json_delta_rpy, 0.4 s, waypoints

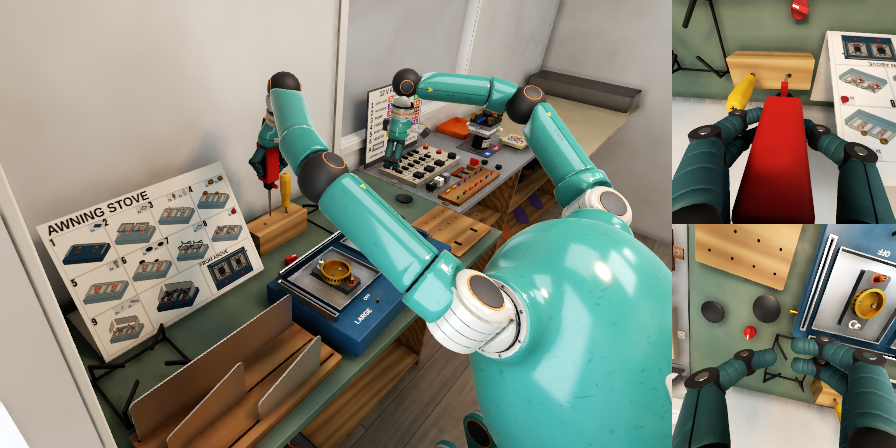R 597 -145 213, 1 0 -100, -48 87 0, 13, tips 0 -16 130, 12 15 130, -12 14 131. L 733 186 243, 30 3 -95, -15 99 -2, 35, tips 0 24 144, 12 -28 146, -12 -28 146. Base. Camera -137 725 752, 62 -56 -55, -64 -76 5

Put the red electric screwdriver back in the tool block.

{"right": {"position": {"x": -0.4, "y": -0.3, "z": 0.1}, "rotation": {"roll": 0.0, "pitch": -0.1, "yaw": 0.0}, "thumb": {"thumb_x": 0.0, "thumb_y": 0.8, "thumb_z": 0.0}, "index": {"index_x": 0.0, "index_y": 0.1, "index_z": -0.1}, "middle": {"middle_x": 0.0, "middle_y": 0.3, "middle_z": 0.1}}, "left": {"position": {"x": 13.8, "y": 11.5, "z": -13.1}, "rotation": {"roll": 0.1, "pitch": -0.1, "yaw": 2.9}, "grip": 0.16, "thumb": {"thumb_x": 0.0, "thumb_y": -34.4, "thumb_z": -16.4}, "index": {"index_x": 0.0, "index_y": 30.6, "index_z": -11.5}, "middle": {"middle_x": 0.0, "middle_y": 31.0, "middle_z": -11.9}}}
